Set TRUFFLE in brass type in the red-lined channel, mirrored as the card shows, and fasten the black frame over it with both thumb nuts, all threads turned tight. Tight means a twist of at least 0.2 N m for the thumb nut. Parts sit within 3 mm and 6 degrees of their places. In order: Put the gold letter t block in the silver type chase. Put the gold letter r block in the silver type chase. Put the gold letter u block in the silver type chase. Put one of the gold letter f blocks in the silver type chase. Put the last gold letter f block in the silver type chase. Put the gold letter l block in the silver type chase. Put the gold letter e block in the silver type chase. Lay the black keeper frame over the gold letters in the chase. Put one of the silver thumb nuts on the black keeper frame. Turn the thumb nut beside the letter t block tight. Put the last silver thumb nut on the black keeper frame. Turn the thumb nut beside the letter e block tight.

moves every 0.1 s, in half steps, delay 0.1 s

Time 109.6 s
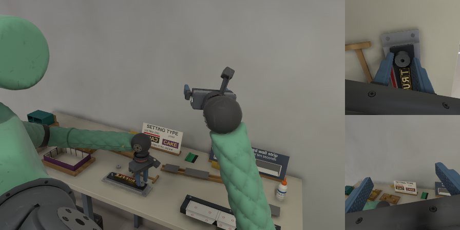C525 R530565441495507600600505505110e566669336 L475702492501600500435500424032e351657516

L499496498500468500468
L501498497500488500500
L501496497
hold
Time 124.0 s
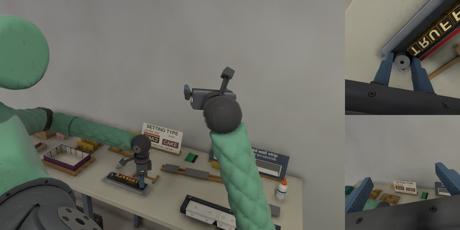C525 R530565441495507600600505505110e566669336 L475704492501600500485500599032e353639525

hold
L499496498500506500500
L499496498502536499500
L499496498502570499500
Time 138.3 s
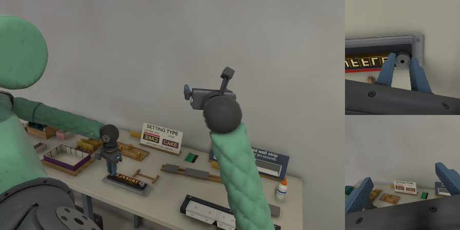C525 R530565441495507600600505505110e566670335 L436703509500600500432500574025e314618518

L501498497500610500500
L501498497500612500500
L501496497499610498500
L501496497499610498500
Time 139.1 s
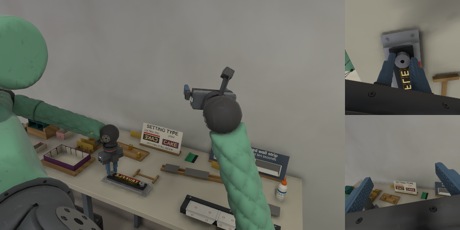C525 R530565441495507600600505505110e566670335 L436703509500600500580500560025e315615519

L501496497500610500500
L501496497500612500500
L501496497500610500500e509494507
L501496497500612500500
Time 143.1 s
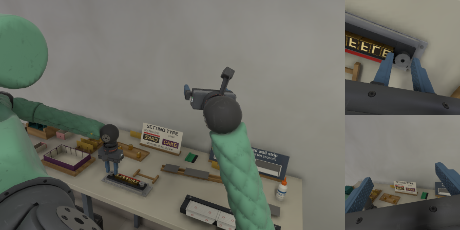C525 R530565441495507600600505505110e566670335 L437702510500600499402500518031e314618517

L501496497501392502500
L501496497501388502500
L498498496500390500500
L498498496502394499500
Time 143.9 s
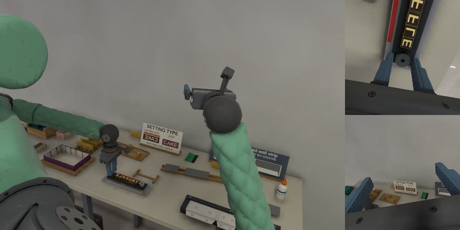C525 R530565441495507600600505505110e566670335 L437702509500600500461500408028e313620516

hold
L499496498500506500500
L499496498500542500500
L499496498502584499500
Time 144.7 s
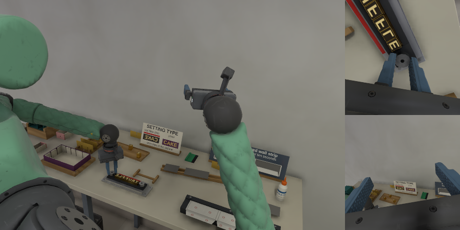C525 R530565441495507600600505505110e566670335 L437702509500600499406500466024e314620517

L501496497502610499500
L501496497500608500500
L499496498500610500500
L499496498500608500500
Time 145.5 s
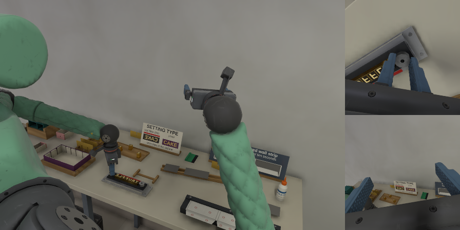C525 R530565441495507600600505505110e566670335 L436702509499600500474500597024e315616518

L501496497499612498500
L501496497500610500500
L501496497500610500500
L501496497500610500500e509496507
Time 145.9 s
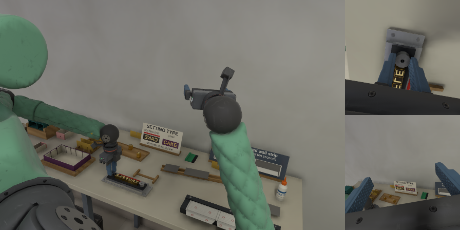C525 R530565441495507600600505505110e566670335 L436702509500600500555500584024e315616518

L501496497500608500500
L501496497500608500500
L501496497500610500500
L501496497500610500500
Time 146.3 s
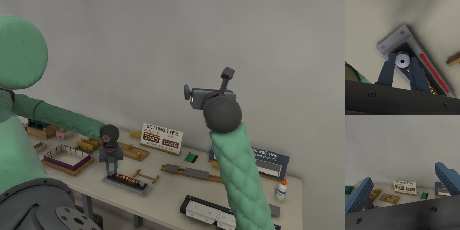C525 R530565441495507600600505505110e566670335 L437702509500600500598500518024e315614519

L501496497500612500500
L501496497500608500500e509494507
L501496497500610500500
L501496497500610500500
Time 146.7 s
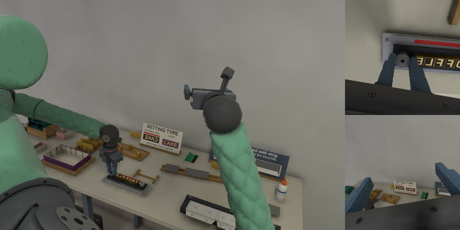C525 R530565441495507600600505505110e566670335 L437703509500600500579500439024e316613520

L501496497500610500500
L501496497500606500500
L501496497500566500500
L499496498500524500500
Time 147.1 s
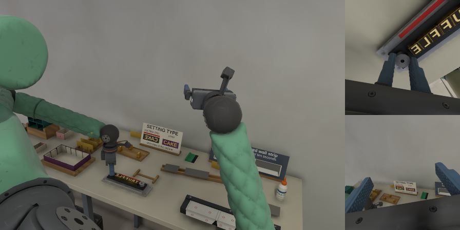C525 R530565441495507600600505505110e566670335 L437703509500600500514500401024e316612520

hold
hold
L501496497500500500510
L501496497500500500508
hold
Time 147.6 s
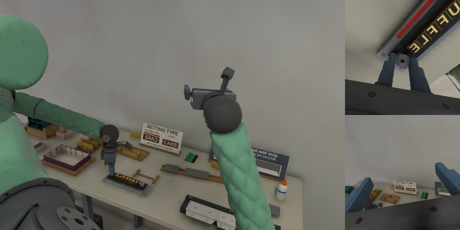C525 R530565441495507600600505505110e566670335 L437703509500600500509500400024e316612520

hold
L499498498500496500500
L499496498500458500500
L498496496500416500500
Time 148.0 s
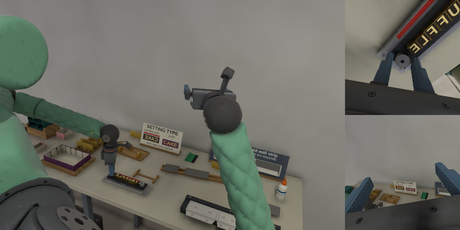C525 R530565441495507600600505505110e566670335 L437703509500600500510500401032e316612520

L498496496500394500500e510504502
L499498498500390500500
L501496497500388500500
L500498496500388500500
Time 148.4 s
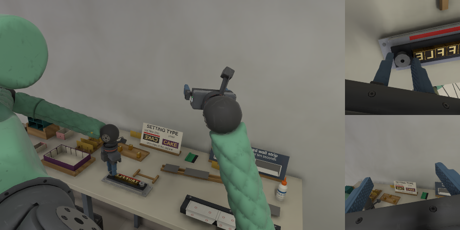C525 R530564441495507600600505505110e566669335 L437702510500600500573500432032e316612520

L499496498502390499500
L499498498500390500500
L501496497500390500500
L500498496500390500500e508506503
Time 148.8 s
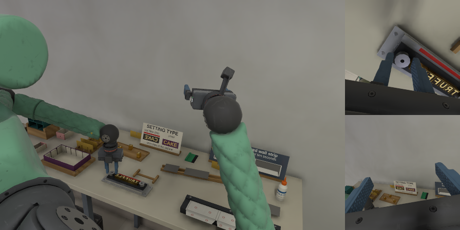C525 R530565441495507600600505505110e566670335 L437702510500600500600500508032e315614519

L499496498500388500500
L499496498500388500500
L498496496500388500500
L499496498500392500500
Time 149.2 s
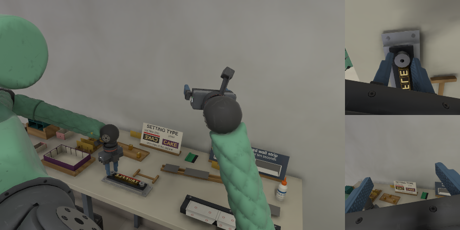C525 R530565441495507600600505505110e566670335 L437702509500600499561500580032e315615519

L499496498501392502500
L501498497501390502500
L501498497502388499500
L499498498502388499500e505504502
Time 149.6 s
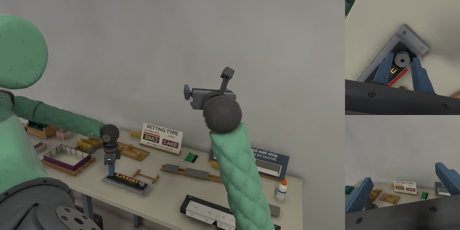C525 R530565441495507600600505505110e566670335 L437702509500600499483500599032e315617518

L498496496500392500500
L501494497500390500500
L498498496500388500500
L499498498500388500500
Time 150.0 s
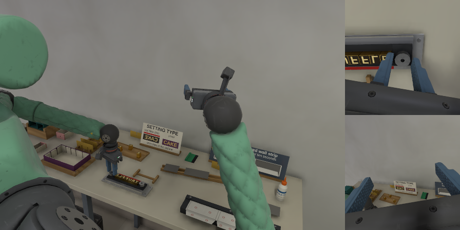C525 R530565441495507600600505505110e566670335 L437702509500600500416500554032e314617518

L499496498500392500500
L501496497500392500500
L500498496500390500500
L498498496501390502500e507512501
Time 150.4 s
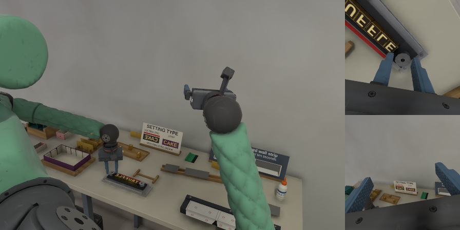C525 R530565441495507600600505505110e566670335 L437702510500600500404500473032e314619517

L499496498501392502500
L501496497500410500500
L501498497500442500468
L501496497500470500500
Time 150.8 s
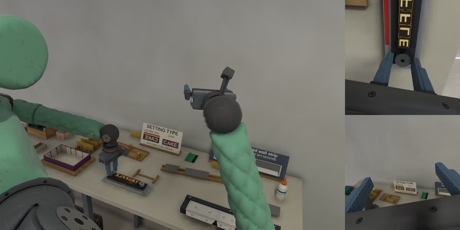C525 R530565441495507600600505505110e566670335 L437702509500600500449500414032e313621516

L499496498500490500500
hold
hold
L499496498502530499500
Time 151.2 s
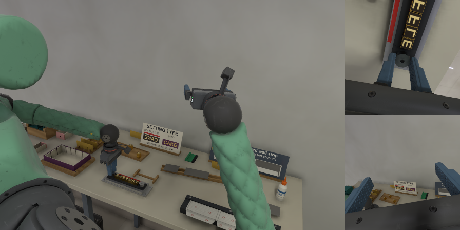C525 R530565441495507600600505505110e566670335 L437702509500600499462499408025e313621516

L499496498502574499500
L499496498500602500500e511496506
L499496498500608500500
L499496498502612499500
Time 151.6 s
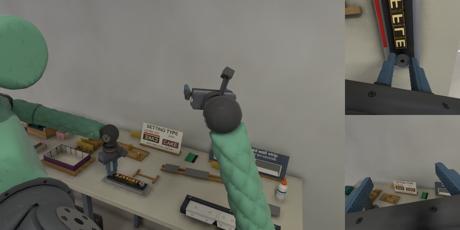C525 R530565441495507600600505505110e566670335 L437702509500600499425500434025e313620517

L499496498502610499500
L499496498500608500500
L499496498500610500500e512494508
L499496498502610499500
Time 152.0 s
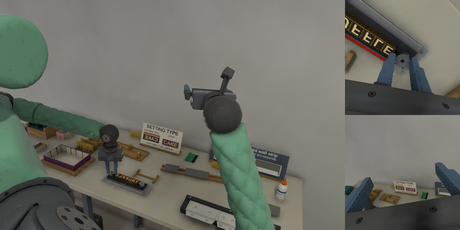C525 R530565441495507600600505505110e566670335 L437702509500600499401500512025e314619517

L500496500502612499500
L502496499500610500500
L501496497500608500500
L501496497502608499500
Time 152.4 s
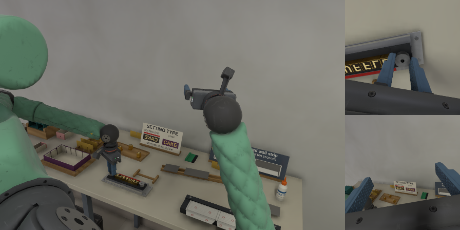C525 R530565441495507600600505505110e566670335 L437702509499600499442500581025e315617518

L499496498500610500500
L499496498500610500500
L499496498500610500500e509494507
L499496498500608500500
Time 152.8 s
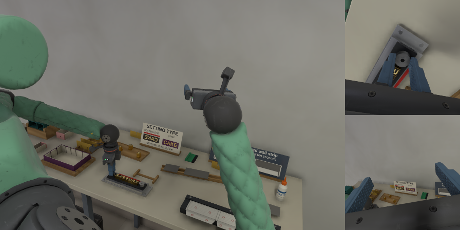C525 R530565441495507600600505505110e566670335 L437702509500600500520500598024e315616518

L499496498500610500500
L499496498500608500500
L499496498500612500500
L500496500500610500500
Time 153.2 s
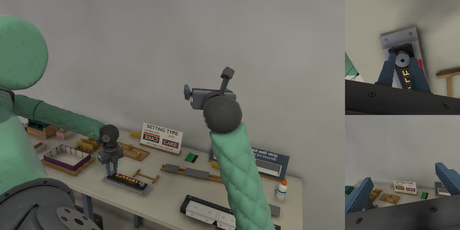C525 R530565441495507600600505505110e566670335 L437703509500600500590500543024e315614519

L500496500500612500500e511496506
L500496500502610499500
L500496500502610499500
L500496500502610499500
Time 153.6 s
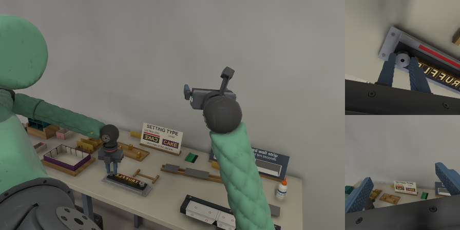C525 R530564441495507600600505505110e566670335 L436703509500600499596500472024e315613519

L502496499500610500500
L502496499500610500500
L502496499502612499500e509494507
L502496499502582499500
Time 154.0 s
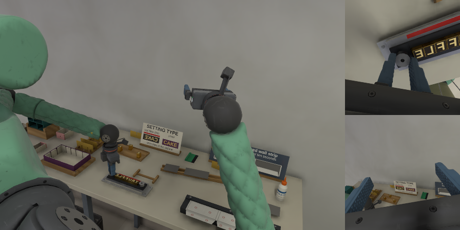C525 R530565441495507600600505505110e566670335 L436703509500600499544499410024e316613520

L502496499502538499500
hold
hold
L499496498500500500500
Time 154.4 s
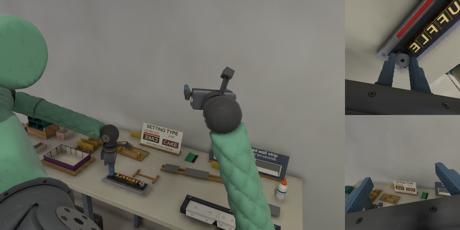C525 R530565441495507600600505505110e566670335 L436703509500600500508500400024e316611520

hold
hold
hold
L499496498500500500500
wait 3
L499496498500500500510
L499496498500500500508
hold
hold
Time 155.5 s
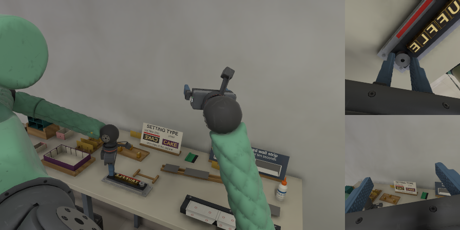C525 R530565441495507600600505505110e566670335 L436703509500600499508499400034e316611520

L500498496500498500500
L500498496502470499500
L501496497502432499500
L501496497500408500500
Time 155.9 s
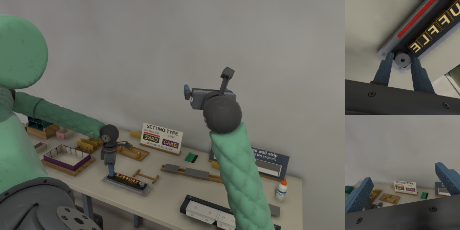C525 R530565441495507600600505505110e566670335 L436703509500600500517500402032e316611520

L501496497500396500500
L501498497500392500500
L501496497500390500500
L499496498500388500500e510506502
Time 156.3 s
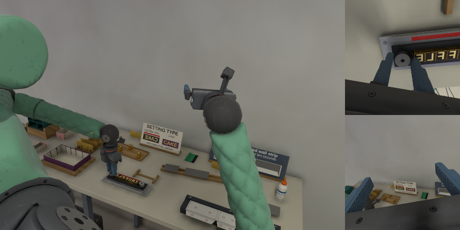C525 R530565441495507600600505505110e566670335 L437702509500600500579500439032e315613519

L499496498500388500500
L499496498500388500500
L498498496500388500500
L501498497502388499500
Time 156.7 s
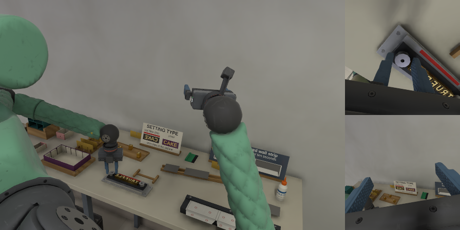C525 R530565441495507600600505505110e566670335 L436702509500600499598500518032e315614519

L501498497502390499500
L499496498500388500500
L499496498500392500500e505506502
L498496496500392500500
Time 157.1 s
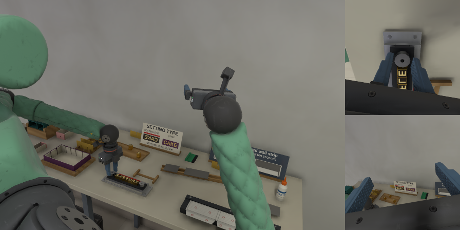C525 R530565441495507600600505505110e566670335 L437703510500600500552500585032e315616518

L498496496500392500500
L499498498500390500500
L501498497500390500500
L501496497500390500500e507510501
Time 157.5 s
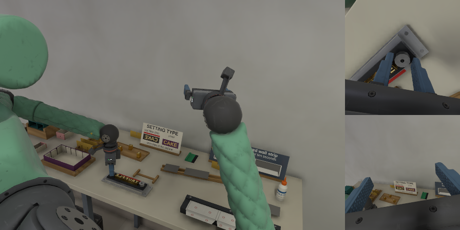C525 R530565441495507600600505505110e566670335 L436702510500600500472500596032e314616518

L499496498500390500500
L499496498500388500500
L498498496501388502500
L500498496501390502500
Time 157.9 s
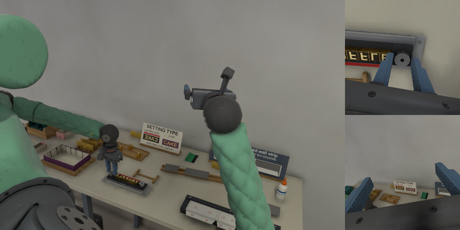C525 R530565441495507600600505505110e566670335 L436702510500600499411500545032e314618517

L501496497500392500500e507510501
L499496498500388500500
L499496498500388500500
L500498496500392500500
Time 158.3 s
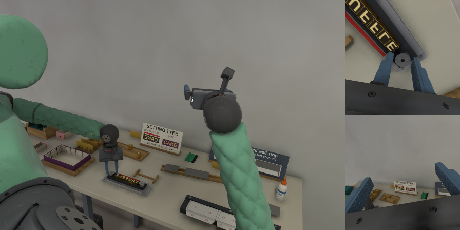C525 R530565441495507600600505505110e566670335 L437702510500600499407500463032e314619517

L501496497503396501500
L499498498501424502500e510510502
L501496497500456500468
L501496497500482500500
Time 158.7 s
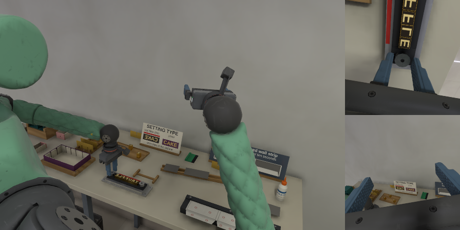C525 R530565441495507600600505505110e566670335 L436703509499600500454500411032e314621516

hold
hold
L499498498502510499500
L499498498502550499500
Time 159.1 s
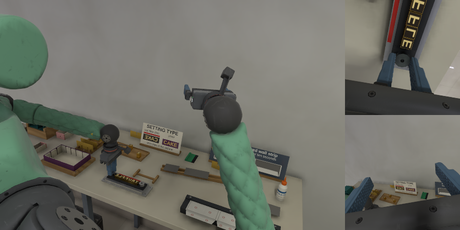C525 R530565441495507600600505505110e566670335 L437702509500600500461499408025e314621517

L497498499500590500500
L497498499500610500500
L497498499500610500500
L500498500500612500500e509496507
